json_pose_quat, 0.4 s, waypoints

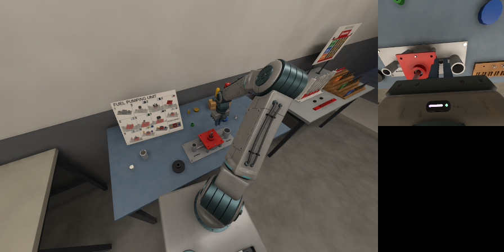R 496 -230 123, 0 0 -100, 17 -99 0, 10. Base. Camera -2 127 759, 63 -19 -75, -29 -96 0
{"arm": {"position": [0.496, -0.230, 0.123], "rotation": [0.000, 0.996, 0.087, 0.001], "gripper": 0.010}, "base": [0.000, 0.000, 0.000]}

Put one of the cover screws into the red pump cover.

{"arm": {"position": [0.485, -0.137, 0.117], "rotation": [-0.002, 0.996, 0.087, 0.001], "gripper": 0.000}}
